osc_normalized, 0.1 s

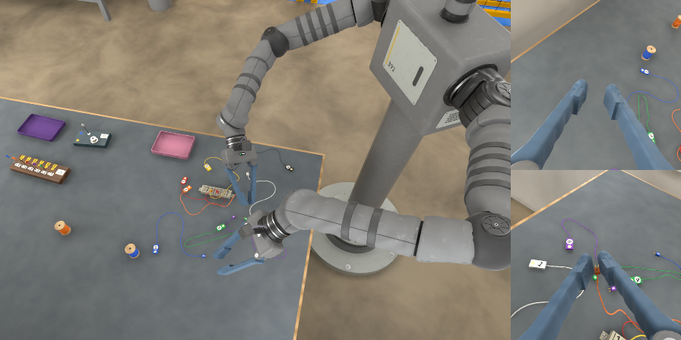R 613 124 82, 10 85 -52, 94 9 33, 7. L 732 318 187, 77 0 -64, 0 -100 0, 24. Camera 730 610 1016, -16 -52 -84, -95 31 -2

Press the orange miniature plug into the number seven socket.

[0.038, -0.005, 0.006, -0.039, -0.089, 0.046, 0.87, 0.000, 0.000, 0.000, 0.000, 0.000, 0.000, 0.61]
